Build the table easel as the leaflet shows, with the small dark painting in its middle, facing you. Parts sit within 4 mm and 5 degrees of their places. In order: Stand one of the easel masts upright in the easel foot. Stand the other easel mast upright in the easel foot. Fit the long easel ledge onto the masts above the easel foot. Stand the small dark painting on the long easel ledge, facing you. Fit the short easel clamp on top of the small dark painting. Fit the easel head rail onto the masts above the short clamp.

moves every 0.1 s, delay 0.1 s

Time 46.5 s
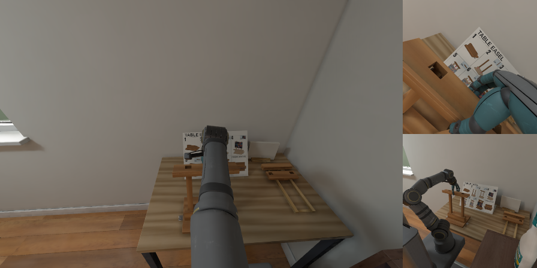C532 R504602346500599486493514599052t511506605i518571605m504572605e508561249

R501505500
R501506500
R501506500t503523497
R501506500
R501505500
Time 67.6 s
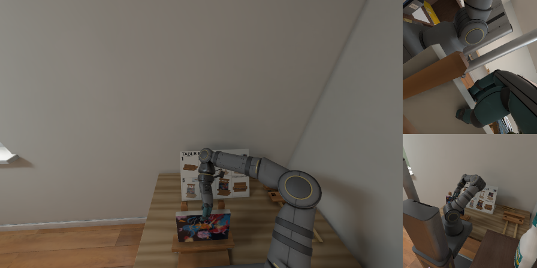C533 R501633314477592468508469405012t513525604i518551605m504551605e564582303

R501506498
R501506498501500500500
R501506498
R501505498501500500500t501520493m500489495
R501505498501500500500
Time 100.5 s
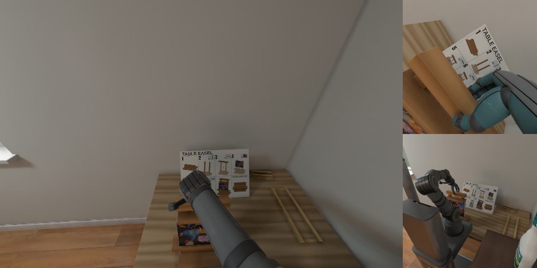C531 R501619324521597488493514599032t513515605i518560605m503560605e532556236

R501495502t500498500i500502500m500502500
R501489502t500495500i500506500m500506500
R501479503t500494500i500510500m500508500
R501469504t500501500i500503500m500502500
R500458503t500497500i500505500m500505500
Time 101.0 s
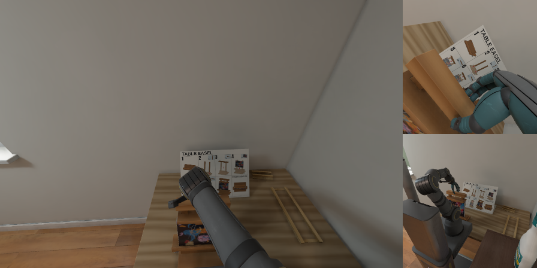C531 R501616325521597488493514599043t513510605i518566606m503566605e532557236

R501451501t500492500i500508500m500509500
R501451499t500488500i500512500m500513500
R501455498
R501466499
R501475499
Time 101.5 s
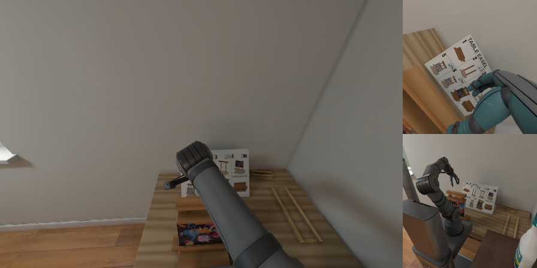C531 R501596325521597488493513599066t513500605i518579606m503579606e533556236

R502486500
hold
hold
hold
hold
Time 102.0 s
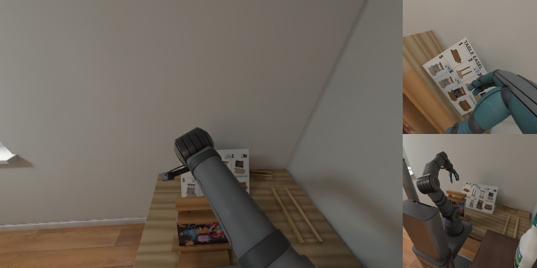C531 R501589324521597488493514599069t513498605i518580606m503580606e533556237

hold
hold
hold
hold
hold
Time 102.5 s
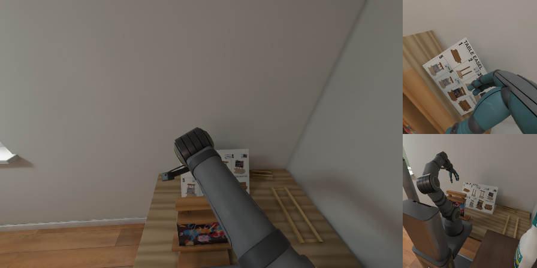C531 R501589324521597488493514599069t513498605i518580606m503580606e533556237

hold
hold
hold
hold
hold
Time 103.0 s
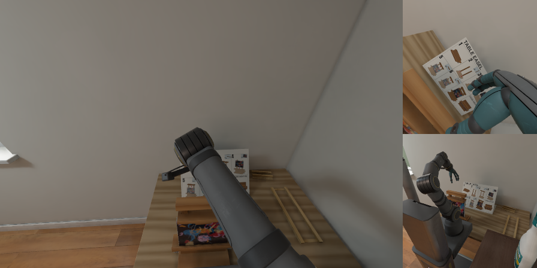C531 R501589324521597488493514599069t513498605i518580606m503580606e533556237

done
